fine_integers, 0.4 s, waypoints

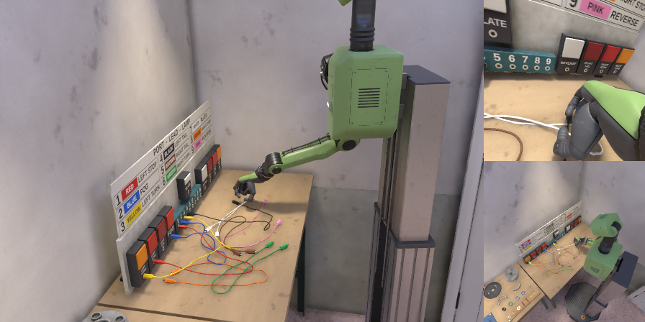R 408 -371 37, 28 20 -94, 69 -72 5, 12, tips 17 28 106, 17 66 107, 6 43 75, -10 40 66. Base. Camera 348 1219 877, 3 -92 -39, -100 -2 -4
40820,-37090,3688,-27913,-11353,-5152,1230,1718,2764,10603,1733,6647,10737,649,4339,7450,-1004,4010,6601,0,0,0

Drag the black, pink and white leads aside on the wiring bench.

42286,-35676,1347,-27777,-11386,-5105,738,1721,3114,10570,1757,6271,10683,597,4346,7435,-1033,4011,6632,-2,0,-2
